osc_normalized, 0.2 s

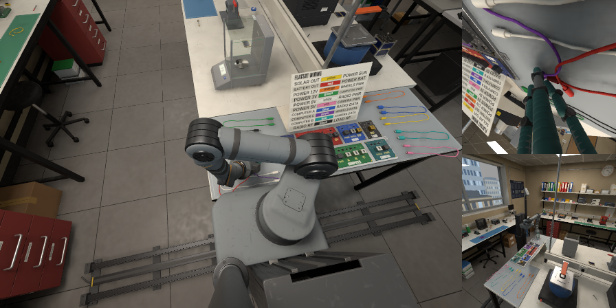R 373 -40 893, 47 -58 -67, -41 52 -74, 32. Base. Camera 1 159 1700, 46 -8 -89, -17 -98 0

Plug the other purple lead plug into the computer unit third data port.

[0.000, 0.000, 0.000, 0.000, 0.000, 0.000, 0.52, 0.000, 0.000, 0.000]
